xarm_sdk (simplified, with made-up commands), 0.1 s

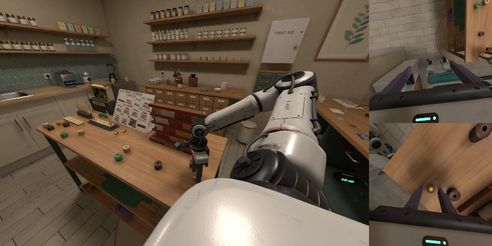R 241 -457 33, 0 1 -100, 61 -80 -1, 50. L 363 84 492, 0 0 -100, 0 -100 0, 128. Base. Head -63 29. Camera 112 -81 527, 40 -78 -48, -89 -45 0
right.set_servo_cartesian([240.6, -457.3, 32.6, -179.6, -0.1, 37.3])
right.set_gripper_position(330)
left.set_servo_cartesian([363.1, 84.5, 491.9, 180.0, 0.0, 0.0])
left.set_gripper_position(850)
base.move(0.0, 0.0, 0.0)
head.move(-62.9, 28.6)

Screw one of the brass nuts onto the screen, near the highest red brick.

right.set_servo_cartesian([240.7, -457.1, 17.1, -179.8, -0.2, 37.3])
left.set_servo_cartesian([363.0, 84.6, 491.9, 180.0, 0.0, 0.0])
